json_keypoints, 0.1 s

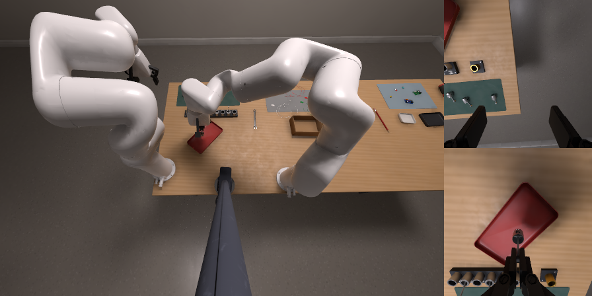R 280 143 110, 0 0 -100, -9 100 0, 4. L 443 419 230, 0 0 -100, 0 100 0, 89. Camera -103 4 783, 37 3 -93, 8 -100 0
{"right": {"points": [280.6, 143.2, 230.0, 281.5, 131.1, 110.0, 279.2, 155.0, 110.0]}, "left": {"points": [443.4, 419.3, 350.3, 443.3, 473.8, 230.3, 443.4, 364.9, 230.3]}}

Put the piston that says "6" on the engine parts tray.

{"right": {"points": [280.2, 142.9, 209.9, 281.0, 132.8, 89.9, 279.1, 152.8, 89.9]}}
